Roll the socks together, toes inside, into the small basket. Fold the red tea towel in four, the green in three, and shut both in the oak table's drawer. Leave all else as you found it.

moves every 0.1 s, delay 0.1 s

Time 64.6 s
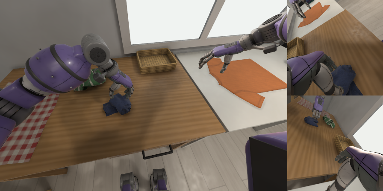C554 R590583352500600500409500542090t515494624i521600625m504599625r488600621e599502282 L473593315464592487413462469056t515489624i521418625m504418626r487418622e408557278 E494554

L511526503499499502500
L506524502
L502521500
L500516500
L500512500
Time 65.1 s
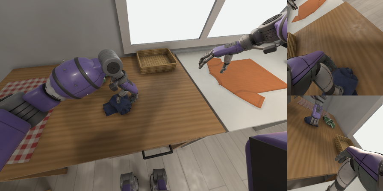C554 R590583352500600500409500542090t515494624i521600625m504599625r488600621e599502282 L477606316461591484415458468056t515489624i521418625m504417626r487418622e413562279 E494554

L500506500
hold
hold
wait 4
L499501500t500498500i500502501m500503500r500502500
L498501499500500501500t500495500i500505501m500505500r500505500
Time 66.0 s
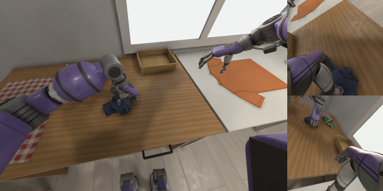C554 R590583352500600500409500542090t515494624i521600625m504599625r488600621e599502282 L477609316462591485415459468056t515489624i521418625m504418626r487418622e413564278 E494554

L497502499i500505500m500505500
L497502499t500495500i500505500m500506500r500505500
L497502499t500496500i500506500m500506500r500506500
L498502499t500496500m500506500r500506500
L498502499t500496500i500506500m500506500r500506499
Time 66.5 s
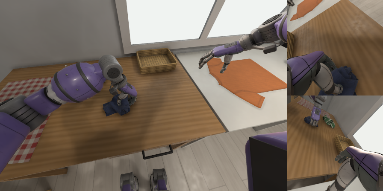C554 R590583352500600500409500542090t515494624i521600625m504599625r488600621e599502282 L475610316461591485415458468042t515483624i521426626m504426626r487425622e412564277 E494554

L497501499t500496500i500507500m500506500r500506499
L497501499t500495500i500507500m500506500r500506500
L497501499t500495500i500507500m500506500
L498502499t500495500i500507500m500506500r500505500
L498502499t500494500i500507500m500506500r500506500
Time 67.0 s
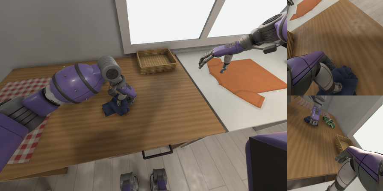C554 R590583352500600500409500542090t515494624i521600625m504599625r488600621e599502282 L474610315461591485415458468029t515479625i521435626m504435626r487433622e411564277 E494554

L497502499t500494499i500508499m500506499
L497501499501500501500t500493499i500508499m500507499r500505500
L497501499t500492499i500508499m500506499r500506500
L497502500t500498500m500505500r500506500
L497503500i500507500m500505500r500506500
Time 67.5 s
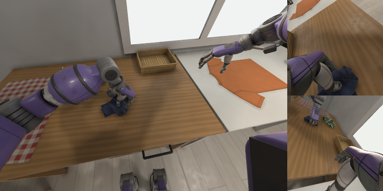C554 R590583352500600500409500542090t515494624i521600625m504599625r488600621e599502282 L473611315460591486415458468017t515476625i521444626m504443625r487442622e410564276 E494554

L497503499i500507499m500505500r500506500
L497503499i500507499m500506500r500506500
L497503499i500506498m500506500r500506500e496497499
L496501499500500499500m500506499r500506499
L494498498501500496500t501483497i499506498m500502498
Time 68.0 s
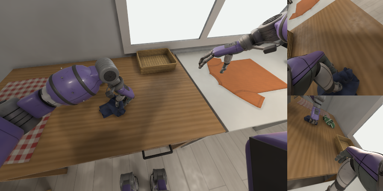C554 R590583352500600500409500542090t515494624i521600625m504599625r488600621e599502282 L472611314460591486415458468015t515481625i521451625m504450626r487450622e409563275 E494554

L491489496504500488500t502468492i498512495m501506496
L487479495508500480500t504456484i497519490m501509494
L483475494510500475500t505456482i498522489
L481477492509500475500m501510494r501501500
L478483491509500475500t505459482m501511494
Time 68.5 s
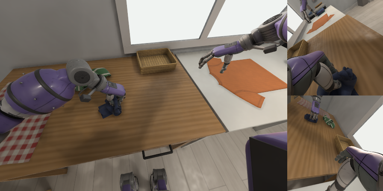C554 R590583352500600500409500542090t515494624i521600625m504599625r488600621e599502282 L466603312489599496407488465008t515474625i521451625m504451625r487452622e395562263 E494554

L475489491509500475500t505458482i497523488
L473499490509500475500
L473508490509500477500m497512494
L477512493508499482500
L483512496505499487500
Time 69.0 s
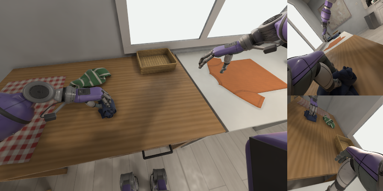C554 R590583352500600500409500542090t515494624i521600625m504599625r488600621e599502282 L455601308532594512412535467008t516472625i522449626m505449626r487450623e380557236 E494554

L491507498503500493500m502514492
L498503499t504459482m503514493
L500501500500500500500
hold
hold
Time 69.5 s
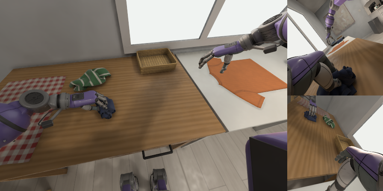C554 R590583352500600500409500542090t515494624i521600625m504599625r488600621e599502282 L452603307540590516416543468007t516471625i522449626m505450627r487451623e380558229 E494554

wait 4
L500500499t503462485i497523489m500512493r500501499
L499500499t501482495i499503498m499494499r499486502
L497500499t499514502i500471503m500466502r498467502
L496500498t500532500i500454499m500458500r497454499
L495500498499500500500t500538499i499457497m502460497r500468498
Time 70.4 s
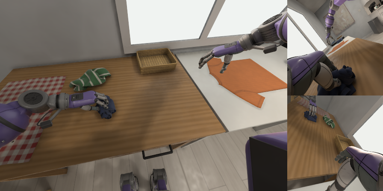C554 R590583352500600500409500542090t515494624i521600625m504599625r488600621e599502282 L451603307540590516416543468026t515474625i522434629m503431629r485430625e379557229 E494554

L495500497498500501500m501479497r503484498
L493500497498500503500t500510498i500492498m502491498r503491498
L491499497498500505500t500502500
L490499496498500506500i500501501
L490499496498500506500
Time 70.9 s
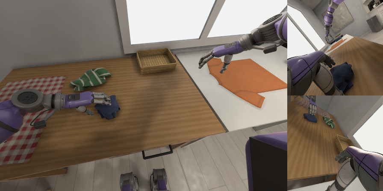C554 R590583352500600500409500542090t515494624i521600625m504599625r488600621e599502282 L447603305536593513414538467091t515506624i521400625m504401626r487401622e378554228 E494554

L491499496498499506500t500499500
L491497497497500507500i500501500
L492489497496501510500
L495481498495501513500
L510476503494500515500
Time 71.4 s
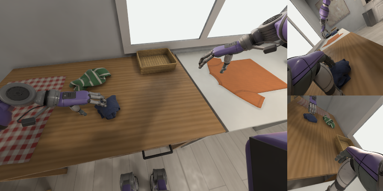C554 R590583352500600500409500542090t515494624i521600625m504599625r488600621e599502282 L442600303521598508409522466090t515505624i521401626m504401625r487400622e377549228 E494554

L524476509493500515500
L529483513495499512500e513514541
L524492511498499507500e512510531
L514497505499500503500
L505500501
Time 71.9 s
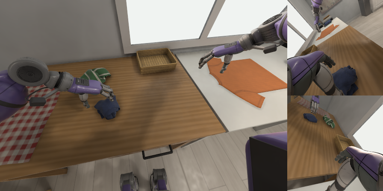C554 R590583352500600500409500542090t515494624i521600625m504599625r488600621e599502282 L452592307500600500407500464090t515506624i521401626m504401625r487400622e381553244 E494554

hold
hold
hold
Rt500496499i500505498m500502499
Rt499486495i500515493m500511496r500506498
Rt499478490i500524487m500517493r500512495
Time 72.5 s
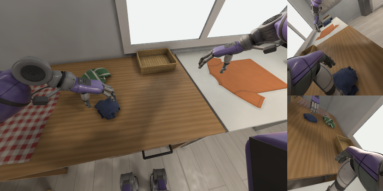C554 R590583352500600500409500542094t515493624i521602625m504600625r488600621e599502282 L452592307500600500407500464090t515506624i521401626m504401625r487400622e382554245 E494554

Rt502474484i500523485m500525486r500524488
Rt499482487i500516488m500518489r500524486
Rt500491492i500509493m500513492
Rt499497496i500504497m500507495r500509493
hold
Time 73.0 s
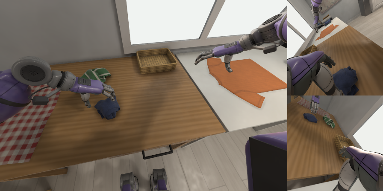C554 R590583352500600500409500542096t515465608i521629608m504627611r488628606e599502282 L452592307500600500407500464090t515506624i521401626m504401625r487400622e382554245 E494554

hold
R501500500501501500500
R503500501504502501500
R506499501507503503500
R509499501511504505500
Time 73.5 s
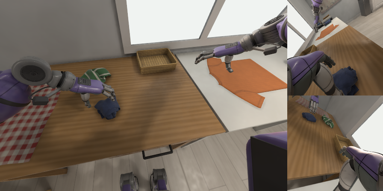C554 R591583353499600504410497544096t515464607i521630607m504630608r488631604e600502281 L452592307500600500407500464090t515506624i521401626m504401625r487400622e382554245 E494554

R510500501515506506500e521504477
R511499501518508506500e524506472
R510500500519510506500e527511466
R507502499519512506500e528517462
R502503497519514506500e528525459
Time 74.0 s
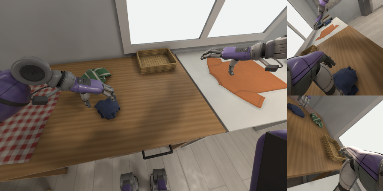C554 R596582354492594534419474552096t515464607i521630607m504630608r488631604e612505267 L452592307500600500407500464090t515506624i521401626m504401625r487400622e382554245 E494554

R496504495517515506500e525532460 L500500500
R488506493514514506500e520538463
R478507492511512505500e515545466
R468506491507510505500e509550471
R460503489504507505500
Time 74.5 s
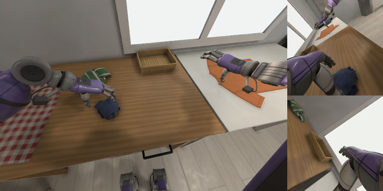C554 R589585352495580559437451561096t515464607i521630607m504630608r488631604e624524247 L452592307500600500407500464090t515506624i521401626m504401625r487400622e382554245 E494554

R451499488503503504500e498552483
R446494487502499503500e493550490
R444492484501495503500e490547494
R450490484501493502500e488539499
R455487484501493501500e488532502
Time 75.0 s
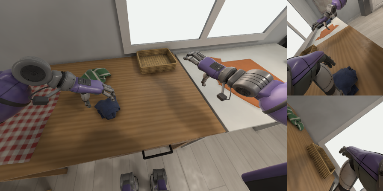C554 R562582345490578562441445559096t515464606i521630607m504630608r488631604e622551239 L452592307500600499407500464090t515506624i521401626m504401625r487400622e382554245 E494554

R461487485501493501500e489525504
R471490488501494500500e491518504
R482493492501495500500e494511503
R491496496e497505501
hold
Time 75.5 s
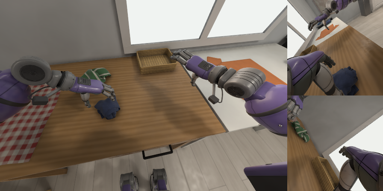C554 R545577339483576562435444551096t515464606i521630607m504630608r488631604e616564240 L452592307500600500407500464090t515506624i521401626m504401625r487400622e382554245 E494554

hold
hold
hold
R488502496498495498500t500505505i500494505m500494505r500495505 L492498499501496500500t500494500i500505500m500505500r500505500
R474503492496490495500t500511509i500488509m500489509r500489509 L484496498501492499500t500489500i500511500m500511500r500511500
R462503489495486493500t500512510i500488510m500488510r500488510 L476494497501489498500t500488500i500511500m500512500r500512500
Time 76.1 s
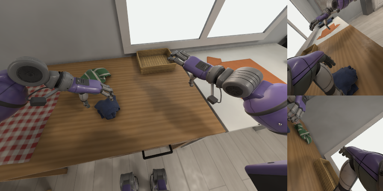C554 R541578338481578560432446549096t515466609i521627610m504628610r488628607e616563242 L450591307500600500408500460084t515502625i521404626m504403625r487402622e381553244 E494554

R455505486494483492500t501506506i500499501m500500499r500494504 L472492497502487498500t500489500i500510500m500512500r500512500
R451505485493482491500t501509504i500495501m500498499r500496503 L470491497503486499500i500505500r500507500
R450505484492481491500t500497497i500498501m500497502 L470492497502486498500t500491500i500505500m500502500r500505500
R449506484492480491500t500498498m500497504 L469492497502485498500t499500500i500501500m500502500r500502500
R451506485493481492500t500499499m500498503 L470492497502486498500t500497500i500504500m500504500r500504500
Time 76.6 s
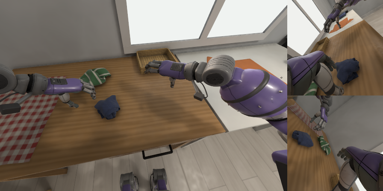C554 R516581330478588543411464529096t515476616i521617616m504619616r488618615e608566261 L435587305503600504421505439056t515488625i521416626m504416626r487416622e375541229 E494554

R451505485493482492500t500506503i500498501m500499500 L470491497502486498500t500497500m500502500
R450505485493482491500t500519507i500490504m500494501 L470491497502485498500t501482498i500510499m500505499
R450505485493481491500t500501501i500499500m500499500 L470492497502485498500t500500499i500501500m499501500
R449505485493481491500t500505502i500497501m500498501 L470492496502486499500t500503500i501500500
R450505485493482491500t500490496i500506498m500502500 L470492496502486499500i500497500
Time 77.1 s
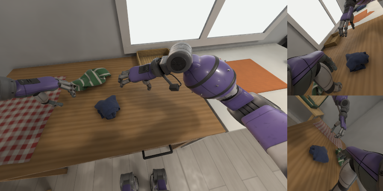C554 R489584321482596523402482499096t515484620i521612619m504616618r488618615e586570283 L418582304505599509441510420043t515480624i521422625m504421625r487420622e374522215 E494554

R450506485493482491500 L470492497502486498500
R449506485493481492500i500503499 L470492497502486498500e506482483
R450507485493482492500 L471493497502487498500
R453512486493483492500 L469493497502487499500
R458519487494485493500 L466495496502488499500
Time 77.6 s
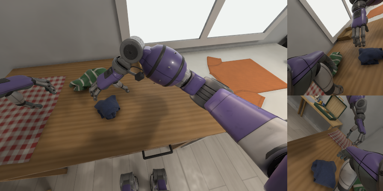C554 R462588312494600505406496466096t515477617i521616618m504617618r488618615e555566297 L402578303505599514464515408050t515486624i521421625m504420626r487420622e377510206 E494554

R472527491496490495500 L465498496501492499500
R486532496 L466501497501495499500
R496535499500499500500 L472503498
R500532500 L479503498
R500526501 L486502498
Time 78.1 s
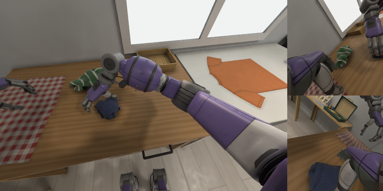C554 R452604309500600500411500455096t515477616i521617618m504617618r488618615e539568296 L385577301505598517474518405050t515486624i521421625m504420626r487420622e378510201 E494554

R500521500 L492501499
R500514500 L497501500
R500509500
R500505500
hold
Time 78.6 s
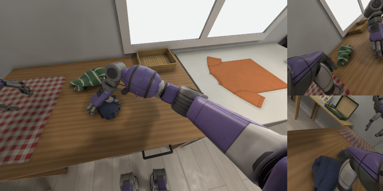C554 R452612309500600500411500455096t515477616i521617618m504617618r488618615e538572293 L382578301505598517474518405050t515486624i521421625m504420626r487420622e377512201 E494554

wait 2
Rt500505503i500495503m500496503r500495504
R500499500t500511506i500490506m500490506r500489507
Rt500511506i500489506m500489506r500488506
Rt500508504i500489505m500489504r500486503
Rt500506503i500489503m500489502r500487501
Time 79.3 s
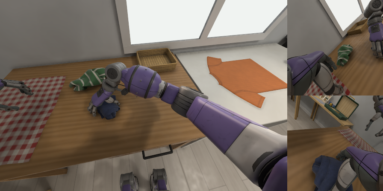C554 R452612309500600500411500455096t515485621i521609623m504609623r488609621e539572293 L382578301505598517474518405050t515486624i521421625m504420626r487420622e377512201 E494554

Rt500509502m500490501r500488500
Rt500510501i500491500m500487500r500488500
Rt500512501i500489500m500488500r500488500
Rt500511501i500488500m500488500r500488500
R500500500i500487500m500488500r500488500
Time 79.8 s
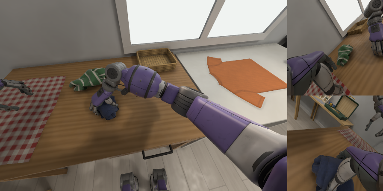C554 R452612309500600500411500455082t515495625i521593625m504591625r488589622e539572293 L382578301505598517474518405050t515486624i521421625m504420626r487420622e377512201 E494554

Rt500506499i500488500m500488500r500488500
Rt500508499i500488500m500488500r500488500
Rt500510500i500488500m500488500r500495500
Rt500511500i500495500m500495500r500495500
Rt500512500i500495500m500495500r500497500
